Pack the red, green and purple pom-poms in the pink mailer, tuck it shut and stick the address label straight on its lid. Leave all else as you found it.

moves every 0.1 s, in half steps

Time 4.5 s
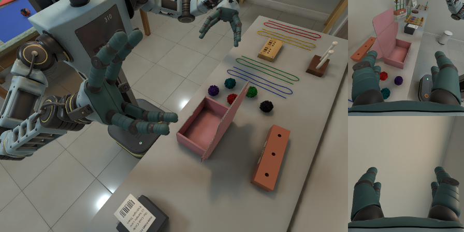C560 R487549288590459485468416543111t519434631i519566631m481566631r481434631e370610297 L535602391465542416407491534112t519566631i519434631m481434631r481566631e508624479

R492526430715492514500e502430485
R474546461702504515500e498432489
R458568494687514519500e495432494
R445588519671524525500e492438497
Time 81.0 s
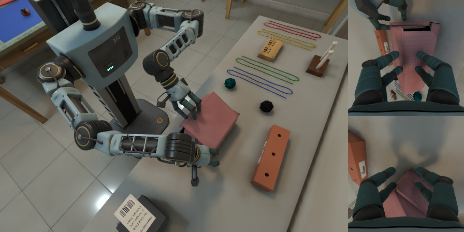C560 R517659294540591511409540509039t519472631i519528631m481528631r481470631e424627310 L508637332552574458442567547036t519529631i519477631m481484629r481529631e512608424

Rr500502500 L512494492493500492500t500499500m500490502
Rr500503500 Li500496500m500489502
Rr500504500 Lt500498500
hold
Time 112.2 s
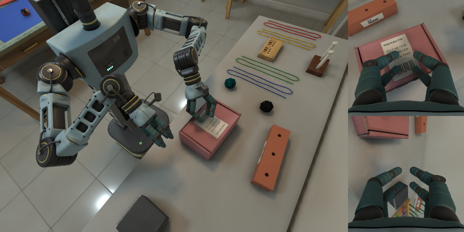C560 R482629304558565450549424458015t519484631i519515631m481515631r481484631e394630297 L519645334528574440409500458028t518522631i519478631m481478631r481522631e517625439

hold
hold
hold
R498498504
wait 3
Rt500494500i500506500m500506500r500494500 L501486504t500507500i500493500m500493500r500507500
Rt500482500i500518500m500518500r500482500 L504472510t500519500i500481500m500481500r500519500
Rt500472500i500529500m500529500r500471500 L515456527497500500500t500525500i500475500m500475500r500525500
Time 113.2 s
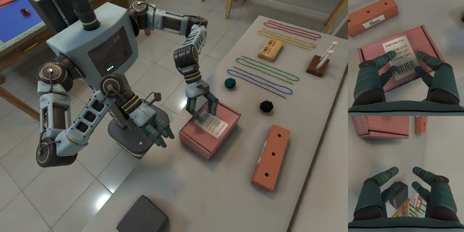C560 R482629304558565450549424458035t519473631i519525631m481525631r481475631e394630297 L519642334528574439409500458049t518534631i519468631m481468631r481532631e517624440

Rt500474500i500527500m500527500r500473500 L527446546496502498500t500519500
L544444568495502497500
L554448583495502497500
L562452592492502497500
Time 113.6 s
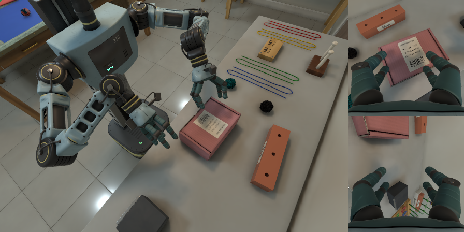C560 R482629304558565450549424458078t519452631i519547631m481547631r481453631e394630297 L527633346529572437409500459079t518548631i519453631m481453631r481547631e520621450

L563454596492502497500
L562456595492502497500
L557460589495504497500
L546468571496502498500
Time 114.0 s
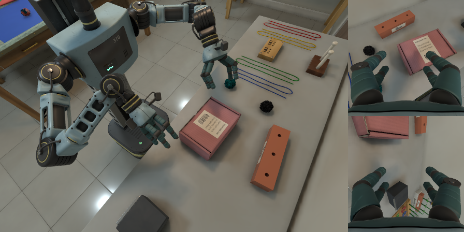C560 R482629304558565450549424458079t519452631i519548631m481548631r481452631e394630297 L537626361529568433408500460079t518548631i519453631m481453631r481548631e519620466

L534476550496502498500
L519486528
hold
L501496504
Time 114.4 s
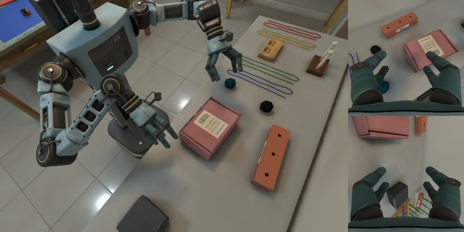C560 R482629304558565450549424458079t519452631i519548631m481548631r481452631e394630297 L541624366529567431408500461079t518548631i519452631m481453631r481548631e518619473

hold
hold
hold
hold
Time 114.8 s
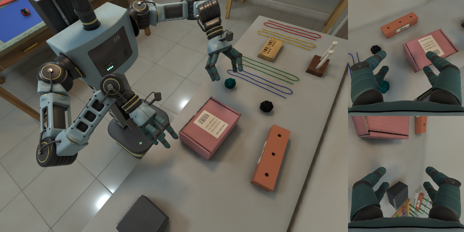C560 R482629304558565450549424458079t519452631i519548631m481548631r481452631e394630297 L541623366529567432408500461079t518548631i519452631m481453631r481548631e518619473

hold
L497500500
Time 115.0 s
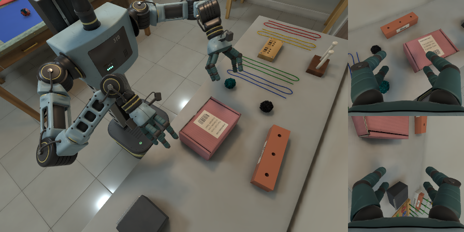C560 R482629304558565450549424458079t519452631i519548631m481548631r481452631e394630297 L541623366529567432408500461079t518548631i519452631m481453631r481548631e518619473

hold
hold
hold
L497498500
done
